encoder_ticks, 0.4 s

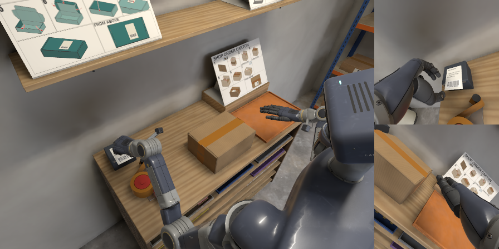R joints 92 18 -31 117 59 -95 -43, 367 -410 153, 31 5 -95, 94 17 31, 29, tips 56 104 74, 27 143 97, 4 153 102, -18 144 98, -40 124 84. L joints 21 44 -28 84 -2 -72 29, 668 257 179, 32 5 -95, -90 -31 -31, 38, tips 15 -20 124, 24 -72 126, 7 -73 125, -10 -40 66, -21 -39 60. Torso joints 593. Base. Camera 39 431 932, 55 -45 -70, -63 -78 0
3089,2251,1692,3374,2725,961,1559,29,56,104,74,27,143,97,4,153,102,-18,144,98,-40,124,84,2285,2544,1731,3006,2026,1231,2375,38,15,-20,124,24,-72,126,7,-73,125,-10,-40,66,-21,-39,60,593,0,0,2048

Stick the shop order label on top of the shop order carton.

3090,2251,1692,3374,2725,961,1559,29,56,104,74,27,143,97,5,153,102,-18,144,98,-40,125,83,2359,2568,1721,2920,2294,1412,2059,37,15,-21,124,24,-72,125,7,-73,125,-10,-41,66,-22,-39,60,593,0,0,2048
